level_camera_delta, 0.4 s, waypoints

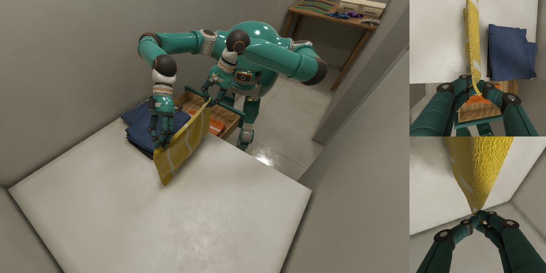R -134 461 364, -8 71 -70, 80 -37 -47, 0, tips 0 -6 146, 12 6 147, -12 2 146. L 24 460 572, -34 94 -3, -76 -26 60, 0, tips 0 6 146, 12 -5 147, -12 -5 147. Base. Camera 1490, 2 76 65, 100 -2 0

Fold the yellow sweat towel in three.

R517518487499499501500t500514493i500487495m500491496 L517518486500500500500t500472482i500522488m500523487 B500500500
